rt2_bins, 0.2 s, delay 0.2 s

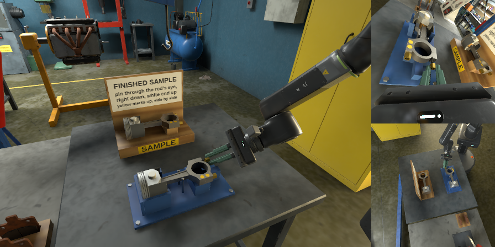R 611 -179 57, 86 14 -48, 42 -73 54, 12. Base. Camera 628 290 465, 11 -85 -52, -99 -13 1

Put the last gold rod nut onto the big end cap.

0 129 129 128 128 128 128 254 128 128 128
